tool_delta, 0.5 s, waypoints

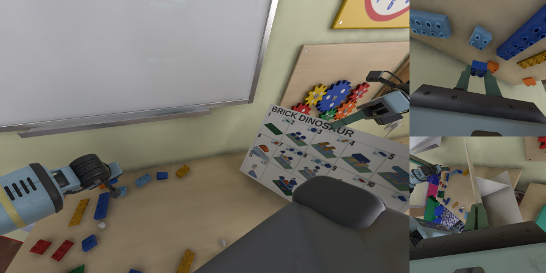R 400 244 340, -72 68 10, 56 50 67, 3. L -390 502 320, -30 86 42, -81 1 -59, 30. Base. Camera 564, 0 65 76, 100 0 0

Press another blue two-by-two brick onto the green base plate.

R500500499500500500497 L520522487477500464470 B500500500
